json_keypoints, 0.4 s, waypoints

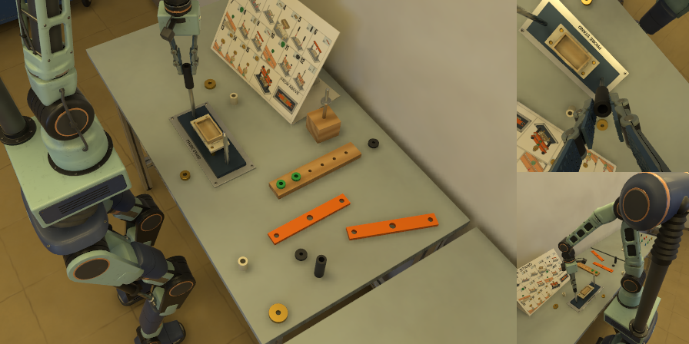R 366 118 213, -2 0 -100, -87 50 1, 22. Base. Camera 3 -873 1168, 29 51 -81, 86 -51 -1
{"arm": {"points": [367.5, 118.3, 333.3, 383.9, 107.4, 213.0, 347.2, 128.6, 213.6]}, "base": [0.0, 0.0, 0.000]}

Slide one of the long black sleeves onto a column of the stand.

{"arm": {"points": [366.9, 118.1, 263.5, 380.2, 109.5, 143.3, 350.8, 126.5, 143.6]}, "base": [0.2, -0.1, 0.000]}
